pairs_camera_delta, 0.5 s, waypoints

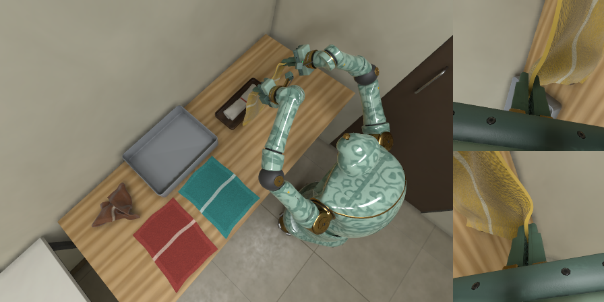R 260 -393 995, -60 -23 77, -43 -72 -54, 3. L 127 -255 950, -48 -33 81, 54 62 57, 3. Base. Camera 1180, -2 -33 -94

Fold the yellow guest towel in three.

R: position x=+0 y=+0 z=+0 rotation rx=+0.0 ry=-0.1 rz=+0.1 grip=-3 | L: position x=+0 y=+0 z=+0 rotation rx=+0.1 ry=-0.1 rz=+0.0 grip=-3 | base forward=+0 left=+0 turn_left=+0.0
